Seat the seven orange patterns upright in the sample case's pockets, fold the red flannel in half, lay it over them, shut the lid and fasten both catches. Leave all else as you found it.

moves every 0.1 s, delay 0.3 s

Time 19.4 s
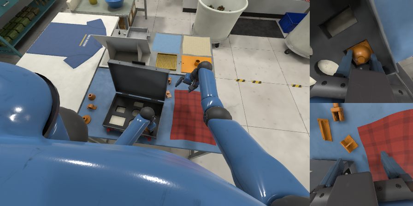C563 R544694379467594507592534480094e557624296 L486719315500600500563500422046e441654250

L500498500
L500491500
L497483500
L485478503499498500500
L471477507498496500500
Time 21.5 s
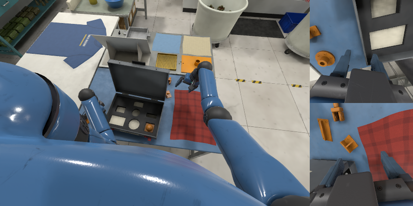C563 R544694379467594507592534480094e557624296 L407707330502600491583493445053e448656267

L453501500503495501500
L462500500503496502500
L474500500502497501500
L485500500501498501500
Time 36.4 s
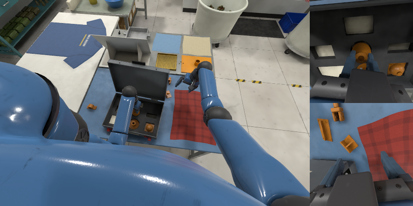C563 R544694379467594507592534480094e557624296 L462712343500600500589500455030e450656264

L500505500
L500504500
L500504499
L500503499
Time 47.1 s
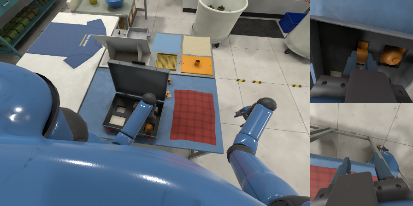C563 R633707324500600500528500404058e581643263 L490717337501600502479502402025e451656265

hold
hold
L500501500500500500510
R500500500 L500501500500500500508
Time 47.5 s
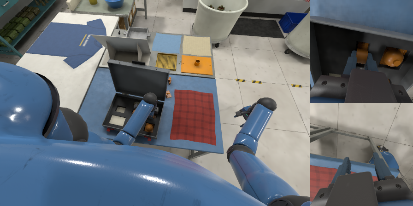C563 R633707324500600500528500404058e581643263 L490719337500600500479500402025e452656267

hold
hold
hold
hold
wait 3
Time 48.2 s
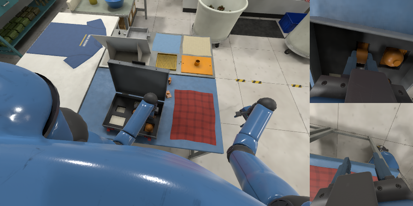C563 R633707324500600500528500404058e581643263 L490719337500600500478500402025e452656267

hold
L500496500
L500489500
L500482500
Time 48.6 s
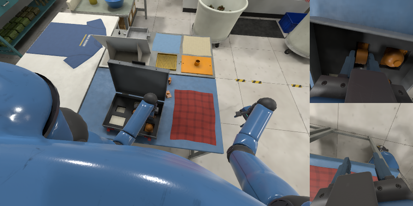C563 R633707324500600500528500404058e581643263 L490719337500600500478500402033e452656267

L500476500
L500477500
L500483500
L500491500
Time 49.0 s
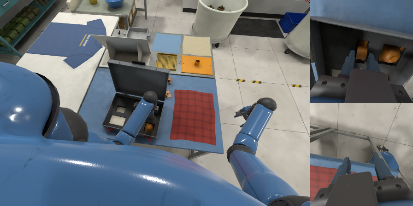C563 R633707324500600500528500404058e581643263 L490713337500600500478500402033e452656267

L500497500
hold
hold
B500500502
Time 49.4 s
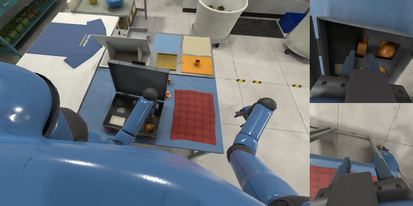C563 R633707324500600500528500404058e581643263 L490707337500600500478500402033e452655267

B501498509
B502496519
B504494529
B505492538
B506490546
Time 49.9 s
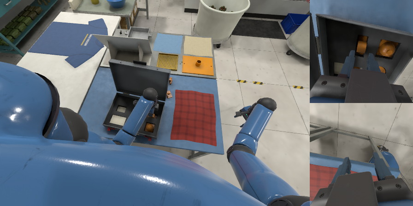C563 R633707324500600500528500404058e582643262 L490707337500600500478500402033e452656267

B507489553
B508488560
L499499500 B509487567
B509485572
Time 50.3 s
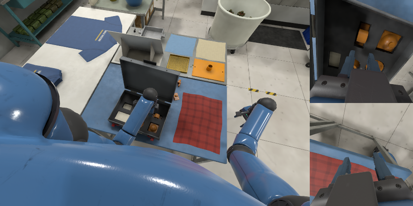C563 R633707324500600500528500404058e581643261 L490707337500600500478500402033e452655268

B510485575
B510485577
B511484578
B511484578
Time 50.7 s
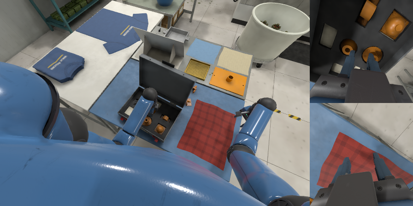C563 R633707324500600500528500404058e582643260 L490707337500600500478500402033e452655268

B510485577
B510486574
B509486570
B508487565
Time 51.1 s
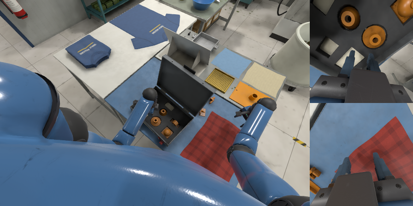C563 R633707324500600500528500404058e581643260 L490707337500600500478500402033e452656268

B507488559
B507489551
B506491543
B505493535
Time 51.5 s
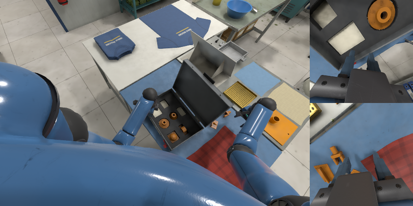C563 R633707324500600499528500404058e581643261 L490707337500600500478500402033e452655268

B503494527
B502496517
B501499507
hold
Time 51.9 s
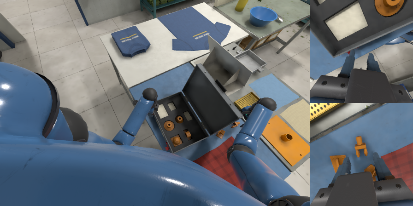C563 R633707324500600499528500404058e581643262 L490707337500600500478500402033e452655267

hold
L500500500
hold
hold
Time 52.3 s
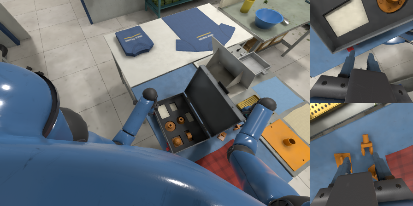C563 R633707324500600500528500404058e581643263 L490707337500600500478500402033e452655267

R501505498
R503510495500501500500
R505518492
R506525491500502500500
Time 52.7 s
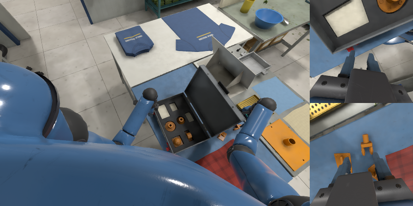C563 R633707324500600500528500404058e581643263 L490707337500600500478500402033e452655267

R505525493
R504521496
R502515498
R500509499
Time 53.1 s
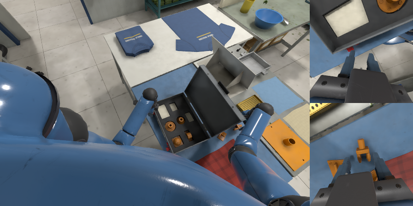C563 R635716320499600499526500403058e583643262 L490707337500600500478500402033e452655267

R499504500
hold
hold
hold
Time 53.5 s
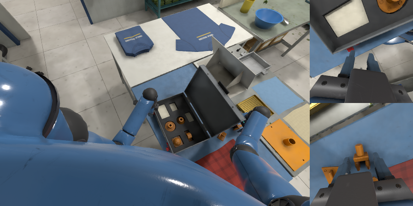C563 R636722319499600499526500403058e584642263 L490707337500600500478500402033e452655267

R500500500500500500470
hold
R500499500
hold
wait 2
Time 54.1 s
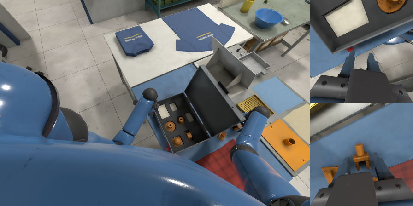C563 R636722320500600499526500403053e584642263 L490707337500600500478500402033e452655267

R500498499
R498492498501499500500
R494485494501497500500
R485482484501491500500
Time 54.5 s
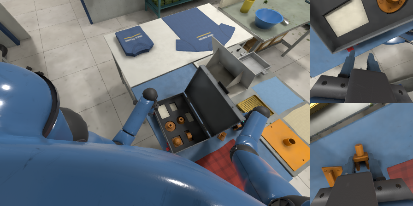C563 R636722320500600499526500403035e584642263 L490707337500600500478500402033e452655267

R476480475501485500500
R471482469501482500500
R468486466501481501500
R467490466501481501500
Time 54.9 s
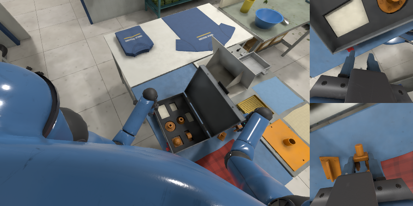C563 R631716314500600501536501407035e579646257 L490707337500600500478500402033e452655267

R466492466501481501500
R464493467500481501500
R463494469500481500500
R460494474500481500500
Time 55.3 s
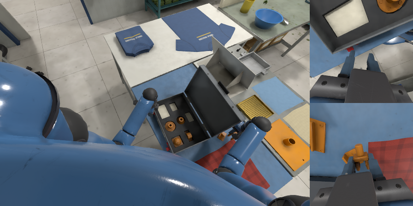C563 R617709300499600503561503421035e565654242 L490707337500600500478500402033e452656267

R458494479499481500500
R457494486499481499500
R455495493499481499500
R456496503499481499500
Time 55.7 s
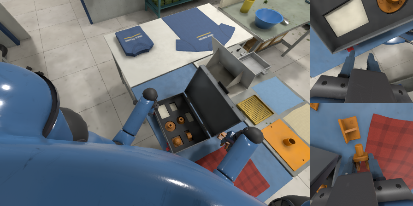C563 R600706287498600503581503442035e551656227 L490707337500600500478500402033e452656267

R458496513499482499500
R464498524500482498500
R469500534502481498500
R475501542502481498500
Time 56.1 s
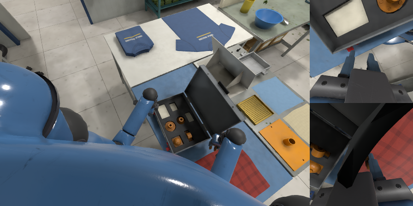C563 R581704286500600501595500468035e545654215 L490707337500600500478500402033e452656267

R480502547502482497500
R483503550503482496500
R484504550503482496500
R484505550503482496500
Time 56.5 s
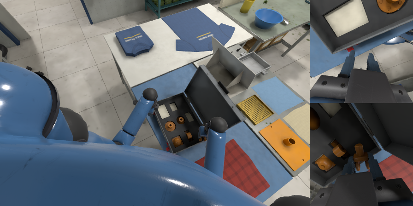C563 R568704301504600503600496496035e550655219 L490707337500600500478500402033e452656267

R485506549503482496500
R488510542502485497500
R491513533502489498500
R495513518502494499500
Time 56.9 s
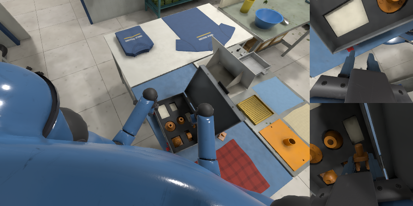C563 R560707323509599509596489524035e552655236 L490707337500600500478500402033e452655267

R498511506
R500506501501499500500
R500502499
hold
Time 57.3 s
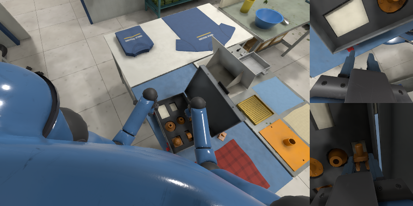C563 R557712334510599512592486537035e552653247 L490707337500600500478500402033e452655267

hold
hold
R501501500
R502503499499501500500
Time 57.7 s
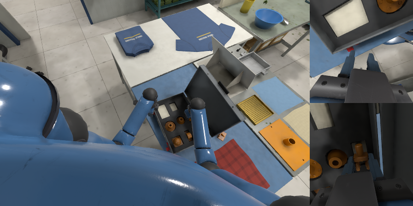C563 R557713335510599513592486538035e552654247 L490707337500600500478500402033e452656267

R501504499
R500503499
R499502498
R499501497
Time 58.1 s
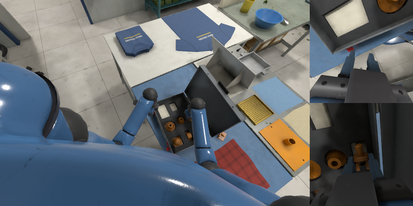C563 R557714334510599512592486537035e552653248 L490707337500600500478500402033e452655267

R499501498498500502500
R500502499495500504500
R501503499494500505500
R501504499495500504500
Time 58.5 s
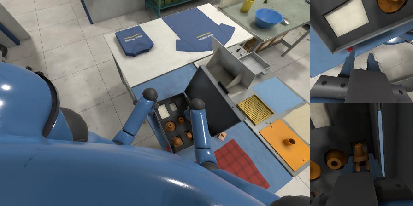C563 R557715334510599512592487537035e552654247 L490707337500600500478500402033e452655267

R501503499496500503500
R501503500496500502500
R501503500497500502500
R501502500498500502500
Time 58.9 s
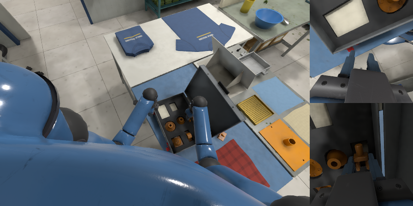C563 R557717334503600504592495538035e553653251 L490707337500600500478500402033e452655267

hold
R500501500
hold
hold
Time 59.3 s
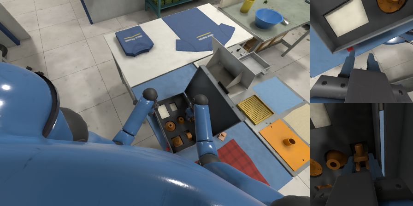C563 R557718334500600500592500538035e553652255 L490707337500600500478500402033e452656267

R500501499500500500510
R500501499500500500508
hold
hold
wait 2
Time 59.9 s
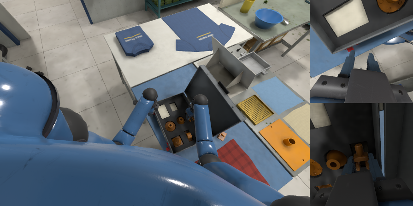C563 R557718334501600500592499538035e553652255 L490707337500600500478500402033e452655267

R500495500 L497500499
R500488500 L492500496
R503482492501499501500 L484499492
R508479477502498502500 L476499488
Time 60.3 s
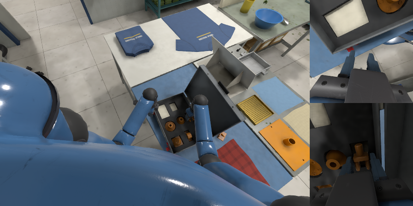C563 R557718334501600500592500538043e553652255 L490707337500600500478500402033e452655267

R512482464504497502500 L473499486
R515487456505496502500 L475499487
R517491452505495502500 L481499491
R518493452505495502500 L488500495
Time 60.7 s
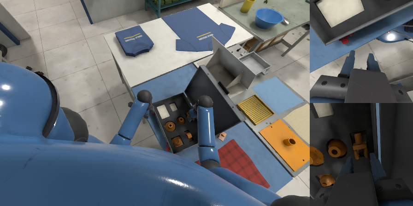C563 R560710327499600502592500540043e554653248 L481707333500600500478500402033e449656261

R519495453505495503500 L494500497
R520496454505495503500
R525497458506495503500
R531498463506494504500
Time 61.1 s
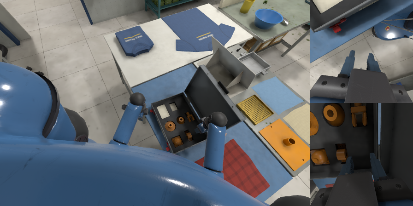C563 R569706304493599511588500548043e550655222 L474707329500600500478500402033e447655255

R537499477506494504500 L500500500
R543501496506494505500
R546503513506493505500
R546504525506493505500
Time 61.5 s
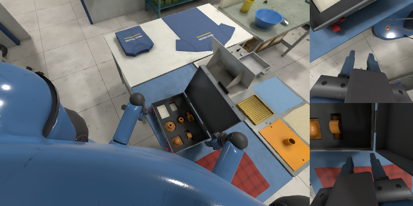C563 R580704290487597519584501554043e543654213 L474706329500600500478500402033e447655255

R540504533506493505500
R532502540506492504500
R523500545505492503500
R515499549504493503500
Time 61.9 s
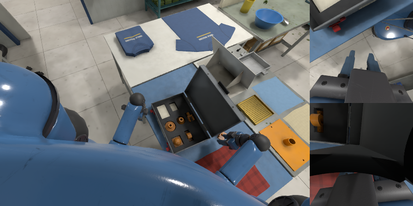C563 R599706296476593527578502563043e550656226 L474707329500600500478500402033e447655254

R510499551503493503500
R508499552503493502500
R507499547504494502500
R506499539503495502500
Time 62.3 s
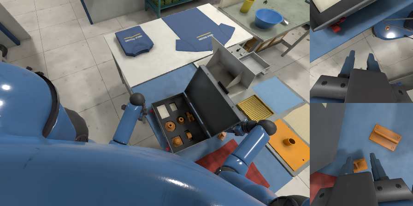C563 R608706317467590530569502572043e568653243 L474707329500600500478500402033e447655255

R504499529502496501500
R502499519502497501500
R501499509
R500499503
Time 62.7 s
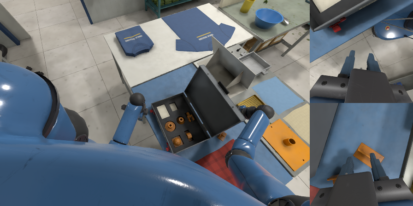C563 R611706338461587530562501579043e581644261 L474707329500600500478500402033e447655254

hold
hold
hold
R500500500500500500522
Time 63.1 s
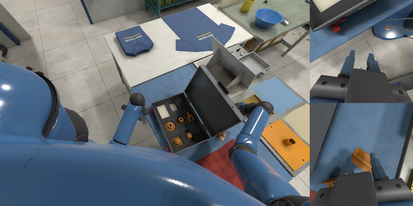C563 R611706340460587530561500580043e583643263 L474707329500600500478500402033e447655254

hold
hold
hold
hold
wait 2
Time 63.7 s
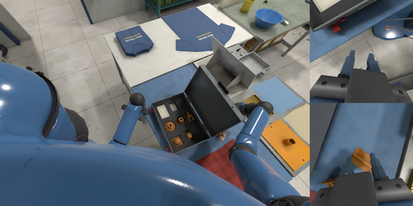C563 R611706340460587530561500580048e583643263 L474707329500600500478500402033e447655254

hold
R500504500
R500513500
R500522500
R501530500
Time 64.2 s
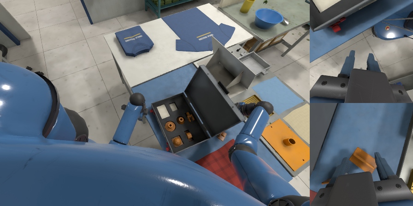C563 R611706340460587530561500580065e583643263 L474707329500600500478500402033e447655254

R501529500
R500520500
R500510500
R500504499
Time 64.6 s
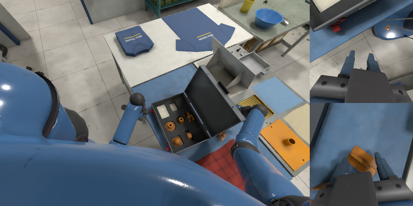C563 R612717340460586530560500580065e585641265 L474707329500600500478500402033e447655254

hold
hold
hold
R500500500500499500460
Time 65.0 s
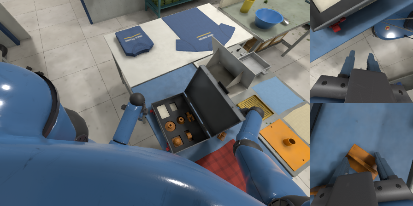C563 R612722340460586530561500580065e587639267 L474707329500600500478500402033e447655254

R500500500500499500460
R500499500500500500460
hold
R500500500500500500460
